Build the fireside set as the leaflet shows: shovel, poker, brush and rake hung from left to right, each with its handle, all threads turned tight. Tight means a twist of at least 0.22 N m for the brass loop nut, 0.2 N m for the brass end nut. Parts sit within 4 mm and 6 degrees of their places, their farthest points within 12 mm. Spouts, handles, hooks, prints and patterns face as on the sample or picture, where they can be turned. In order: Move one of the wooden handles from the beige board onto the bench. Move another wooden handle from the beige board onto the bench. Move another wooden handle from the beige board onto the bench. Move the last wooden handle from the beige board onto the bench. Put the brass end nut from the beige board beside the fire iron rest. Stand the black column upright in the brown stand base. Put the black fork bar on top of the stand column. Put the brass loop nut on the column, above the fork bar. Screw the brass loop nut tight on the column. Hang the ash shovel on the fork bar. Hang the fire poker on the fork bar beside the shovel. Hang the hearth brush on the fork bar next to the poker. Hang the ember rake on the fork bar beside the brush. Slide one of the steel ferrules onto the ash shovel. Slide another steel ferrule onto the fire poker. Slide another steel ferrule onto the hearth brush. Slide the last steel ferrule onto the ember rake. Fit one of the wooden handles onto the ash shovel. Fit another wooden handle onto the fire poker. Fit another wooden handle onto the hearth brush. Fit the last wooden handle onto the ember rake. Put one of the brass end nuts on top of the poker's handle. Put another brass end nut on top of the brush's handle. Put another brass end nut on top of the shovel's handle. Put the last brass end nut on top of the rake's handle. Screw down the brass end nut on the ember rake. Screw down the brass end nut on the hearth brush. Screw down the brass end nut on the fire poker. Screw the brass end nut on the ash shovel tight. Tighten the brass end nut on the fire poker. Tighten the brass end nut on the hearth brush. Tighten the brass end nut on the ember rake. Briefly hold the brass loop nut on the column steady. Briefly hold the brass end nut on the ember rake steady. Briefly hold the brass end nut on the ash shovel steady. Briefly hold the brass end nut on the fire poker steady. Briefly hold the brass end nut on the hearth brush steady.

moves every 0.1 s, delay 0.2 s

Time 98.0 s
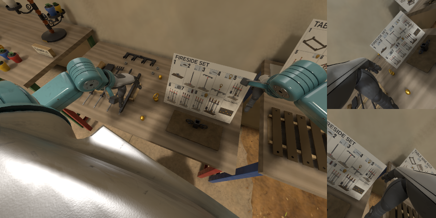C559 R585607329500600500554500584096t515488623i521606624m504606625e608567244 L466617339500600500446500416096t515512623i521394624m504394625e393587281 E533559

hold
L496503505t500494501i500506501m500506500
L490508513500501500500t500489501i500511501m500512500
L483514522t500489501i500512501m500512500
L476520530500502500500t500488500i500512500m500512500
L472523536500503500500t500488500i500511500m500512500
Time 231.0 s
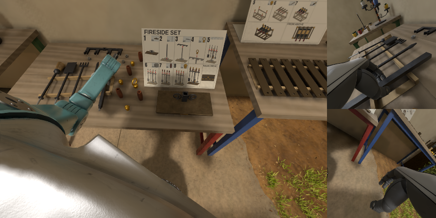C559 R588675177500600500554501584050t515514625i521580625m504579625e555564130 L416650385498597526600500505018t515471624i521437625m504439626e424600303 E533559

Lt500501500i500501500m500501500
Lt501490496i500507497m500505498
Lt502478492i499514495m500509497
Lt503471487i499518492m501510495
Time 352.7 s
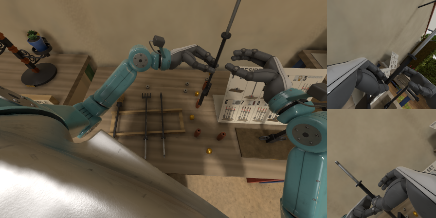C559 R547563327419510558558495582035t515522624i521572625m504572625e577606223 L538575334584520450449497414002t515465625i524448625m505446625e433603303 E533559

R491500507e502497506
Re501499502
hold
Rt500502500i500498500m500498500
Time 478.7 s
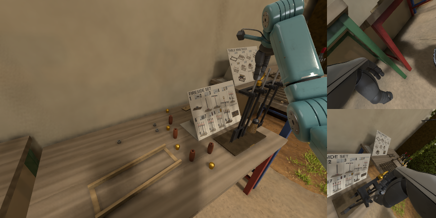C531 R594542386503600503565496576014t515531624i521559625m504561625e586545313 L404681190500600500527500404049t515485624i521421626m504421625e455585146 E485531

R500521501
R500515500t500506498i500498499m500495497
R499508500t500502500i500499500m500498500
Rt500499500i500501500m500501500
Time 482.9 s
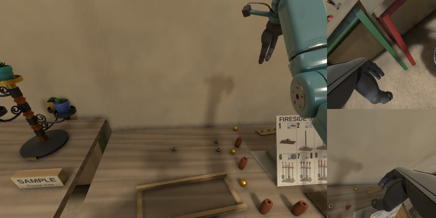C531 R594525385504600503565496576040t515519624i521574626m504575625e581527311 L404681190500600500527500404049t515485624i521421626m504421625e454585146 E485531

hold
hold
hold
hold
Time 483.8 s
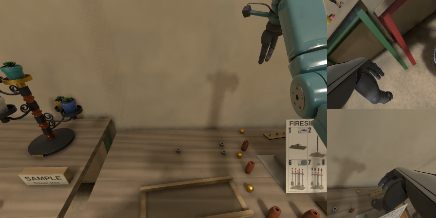C531 R594526385503600503566495575040t515519624i521574626m504575625e580529313 L404681190500600500526500404049t515485624i521421626m504421625e455585146 E485531

R496549498499507501500
R496551498500507501500
R495551498500507501500
R495551498499507501500
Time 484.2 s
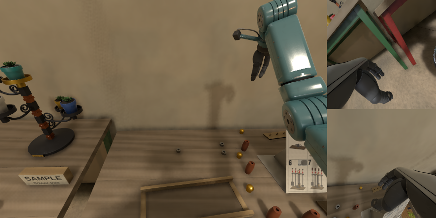C531 R592544384503600502572496569040t515519624i521574626m504575625e583546314 L404681190500600500526500404049t515485624i521421626m504421625e455585146 E485531

R495551498499507500500
R495551498499507500500
R494551497499507501500e502530491
R494551497500507501500e501528490
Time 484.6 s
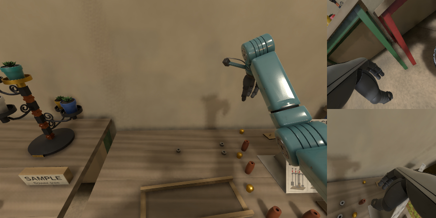C531 R590565384502600502579497562040t515519624i521574626m504575625e585562312 L404681190500600500526500404049t515485624i521421626m504421625e455585146 E485531

R495551498500507501500e499527490
R494551498500507501500
R494551497499507500500
R494551497499507500500
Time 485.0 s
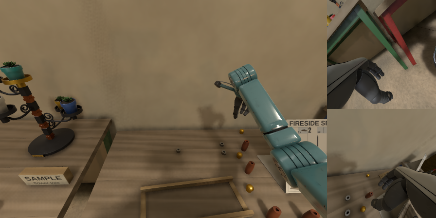C531 R588587383501600501585498553040t515519624i521574626m504575625e585575308 L404681190500600500527500404049t515485624i521421626m504421625e455585146 E485531

R494551497500507501500
R494551497500507501500
R494548497500507500500
R494544497500506500500
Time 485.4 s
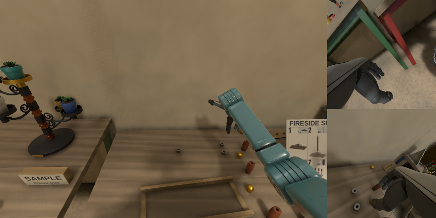C531 R585609381501600500590499544040t515519624i521574626m504575625e582585303 L404681190500600500527500404049t515485624i521421626m504421625e455585146 E485531

R495534498500504501500
R498523498500503501500
R499511499500502500500
hold
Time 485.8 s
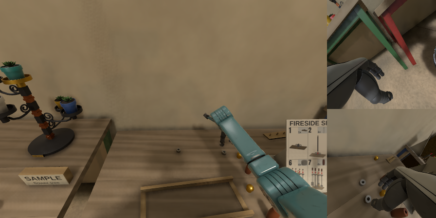C531 R583627380500600500593500536040t515519624i521574626m504575625e578591301 L404681190500600500527500404049t515485624i521421626m504421625e455585146 E485531

hold
hold
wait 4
R500508500
R500518500
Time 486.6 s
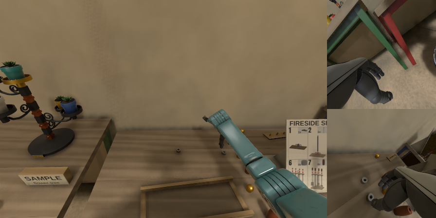C531 R582630380500600500594500534040t515519624i521574626m504575625e577591300 L404681190500600500527500404049t515485624i521421626m504421625e455585146 E485531

R500523500
R500522500
R500519500
R500516500
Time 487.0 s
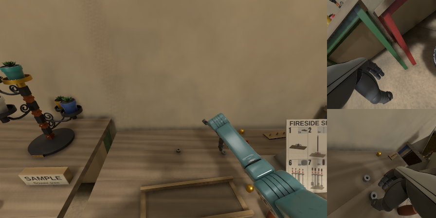C531 R583636380500600500594500534040t515519624i521574626m504575625e576593300 L404681190500600500527500404049t515485624i521421626m504421625e455585146 E485531

R500509500
hold
hold
Rt500503500i500497500m500498500
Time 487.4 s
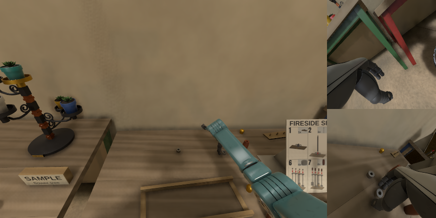C531 R583643380500600500594500534040t515519624i521574626m504575625e575594299 L404681190500600500527500404049t515485624i521421626m504421625e455585146 E485531

Rt500505500i500494500m500496500
Rm500496500
Rt500504500i500494500m500496500
Rt500504500i500494500m500496500
Ri500494500m500496500
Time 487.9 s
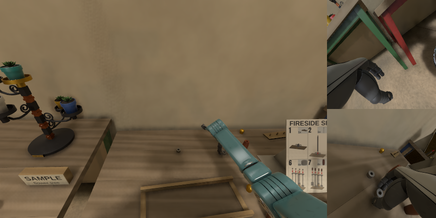C531 R583643380500600500594500534031t515524624i521569626m504571625e575594299 L404681190500600500527500404049t515485624i521421626m504421625e455585146 E485531

Rt500504500i500494500m500496500
Rt500504500i500494500m500496500
Rt500504500i500494499m500496500
Rt500499500i500499499m500496500
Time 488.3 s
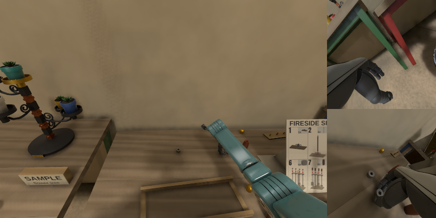C531 R583643380500600500594500534021t516528624i521562626m504566625e575594299 L404681190500600500527500404049t515485624i521421626m504421625e455585146 E485531

Rm500496501
Rm500496500
Rm500495500
Rt500504499m500499499
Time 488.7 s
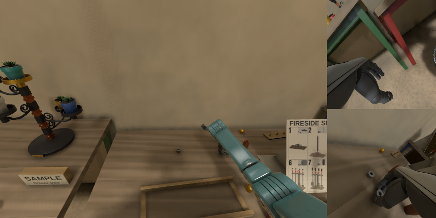C531 R583643380500600500594500534019t515527625i521560625m504561626e575594299 L404681190500600500527500404049t515485624i521421626m504421625e455585146 E485531

Rt500510498i500497499m501499499
Rt501514496i499493498m501497498
Rt500513497m500495498
Ri499493498m500494498
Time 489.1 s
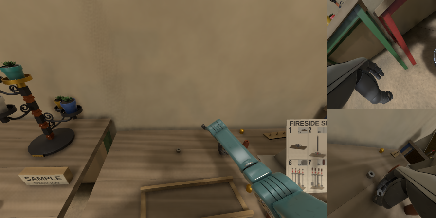C531 R583643380500600500594500534016t516529624i521560625m504561626e575594299 L404681190500600500527500404049t515485624i521421626m504421625e455585146 E485531

Rt500507498i500495498m500495498
hold
Ri500496499
R500498500
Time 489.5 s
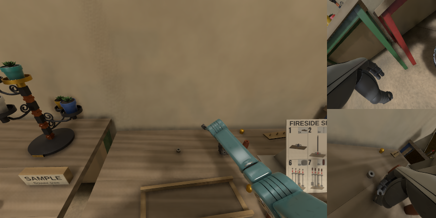C531 R583643380500600500594500534015t516530624i521559625m504560625e575594299 L404681190500600500527500404049t515485624i521421626m504421625e455585146 E485531

R500489500e506497501
R499478500500499500500e508495501
R497466500500495500500
R493459500500490500500
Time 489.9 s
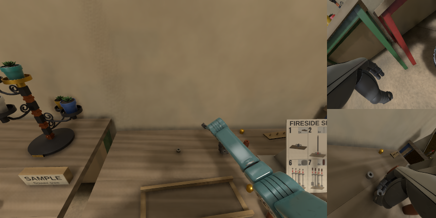C531 R583640380500600500594500535015t516529624i521559625m504560625e576593299 L404681190500600500526500404049t515485624i521421626m504421625e455585146 E485531

R491459499500486500500
R489461499500483500500
R489462499500482500500t500510498i500494498
R488463499500482500500t500512497
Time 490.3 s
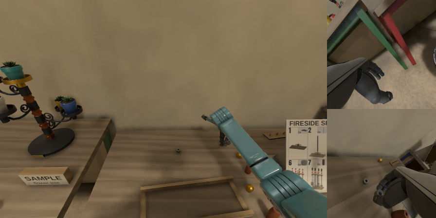C531 R579623380500600500587500549015t516529624i521559625m504560625e580592299 L404681190500600500527500404049t515485624i521421626m504421625e455585146 E485531

R488463499500482499500i499493498
R489463499500481499500t500508498i499496498
R489463499499481500500e510486506
R488463499499482500500e508484507
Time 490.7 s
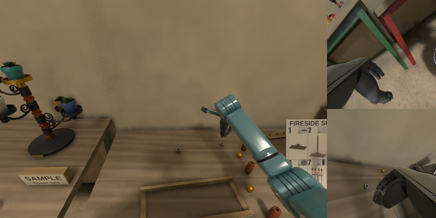C531 R574607379501600501571498571015t515530624i521559625m504560625e584589300 L404681190500600500527500404049t515485624i521421626m504421625e455585146 E485531

R488463500500482500500t500509498
R488462499500482500500
R489462499500482500500
R489463499500482500500
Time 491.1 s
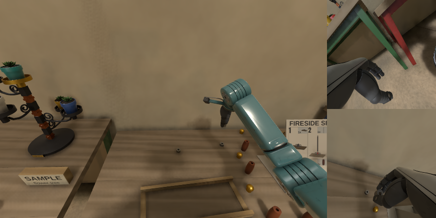C531 R569592379502600501549499587015t515530624i521559624m504560625e587583302 L404681190500600500527500404049t515485624i521421626m504421625e455585146 E485531

R488463499500482500500
R488463499500482500500
R488463499500481500500
R489463499500481500500
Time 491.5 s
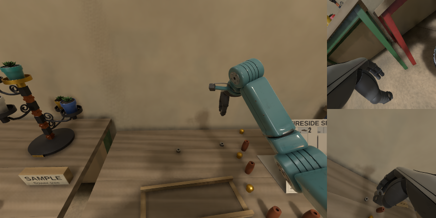C531 R565576378502600501524498597015t515530624i521559624m504560625e587576306 L404681190500600500527500404049t515485624i521421626m504421625e455585146 E485531

R489463499500482500500
R488462499500482499500
R488463499500482499500
R488463499500482500500
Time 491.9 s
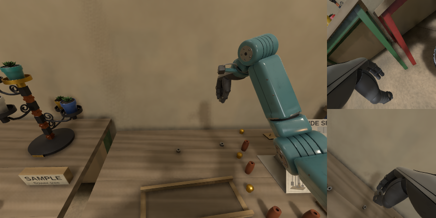C531 R560560378502600502497498600015t515530624i521559624m504560625e586566311 L404681190500600500527500404049t515485624i521421626m504421625e455585146 E485531

R488463499500482500500e497466506
R488462499500482500500e501462503
R490462499500482500500e500461501
R489463499500482500500e492463501
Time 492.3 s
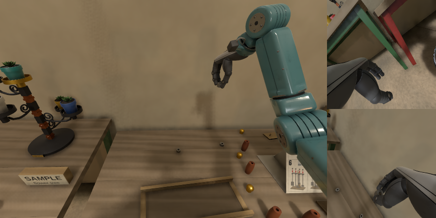C531 R555544377503600502470499595015t515530624i521559624m504560625e583553314 L404681190500600500526500404049t515485624i521421626m504421625e455585146 E485531

R488464499501482500500
R489466499501483500500i500495499
R492473499500487500500t500511497i500494499
R494481500500491500500t500512497i500493498
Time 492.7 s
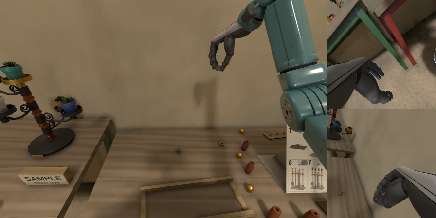C531 R550528377502600503446499584015t515530624i521559624m504560625e580537315 L404681190500600500527500404049t515485624i521421626m504421625e455585146 E485531

R497491500
R499497500t500508498i500496499m500496499
R500500500500500500500i500497499
hold
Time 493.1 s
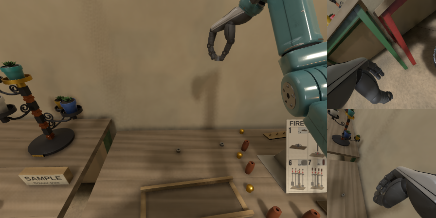C531 R548521377502600503437499577015t515530624i521558625m504560625e575527314 L404681190500600500527500404049t515485624i521421626m504421625e455585146 E485531

R500500500 B499500499
B495496492
B487489479
B477482464
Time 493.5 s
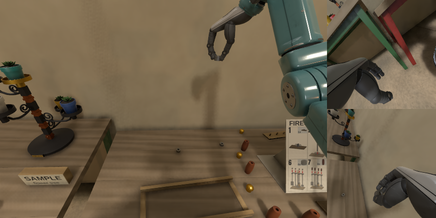C531 R548521377502600503437499577015t515530624i522559625m503561626e575527314 L404681190500600500527500404049t515485624i521421626m504421625e455585146 E485531

B469475451
B462470441
B457467433
B454465429
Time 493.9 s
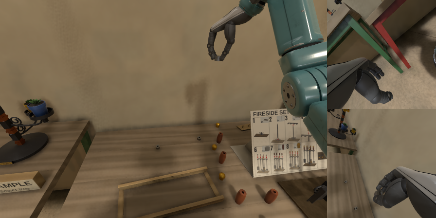C531 R548521377502600503437499577015t515530624i522559625m503561626e570527316 L404681190500600500526500404049t515485624i521421626m504421625e454585146 E485531

B454465429
B456466431
B460469437
B465474446
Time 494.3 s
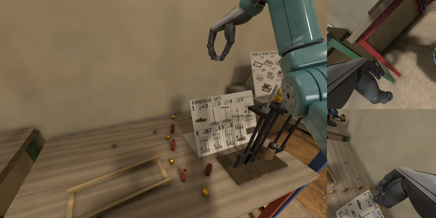C531 R548522377502600503437499577015t515530624i522559625m503561626e569527317 L403681190500600500527500404049t515485624i521421626m504421625e453585146 E485531

B473480458
B482486471
B492493486
hold
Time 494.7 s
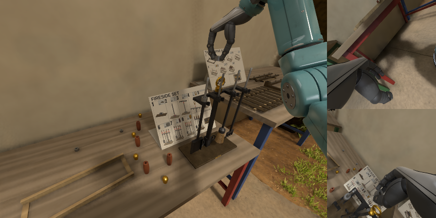C531 R548521377501600503437498577015t515530624i522559625m503561626e572527316 L403681190500600500527500404049t515485624i521421626m504421625e454585146 E485531

R498500501500500499500
R499500500
hold
hold
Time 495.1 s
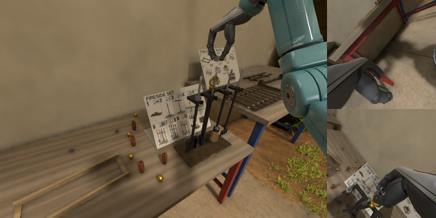C531 R548521377502600503437499577015t515530624i522559625m503561626e575527314 L404681190500600500527500404049t515485624i521421626m504421625e455585146 E485531

hold
R501507500
R503514500
R503518500
R501515500
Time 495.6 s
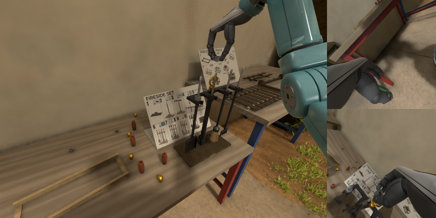C531 R548523377502600503437499577015t515530624i522559625m503561626e575528314 L404681190500600500527500404049t515485624i521421626m504421625e455585146 E485531

R500509500
hold
hold
hold
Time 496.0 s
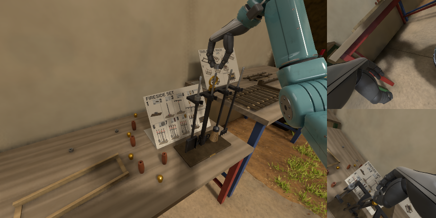C531 R548529377502600503437499577015t515530624i522559625m503561626e578535315 L404681190500600500527500404049t515485624i521421626m504421625e455585146 E485531

hold
hold
R499500501
hold
R499500500
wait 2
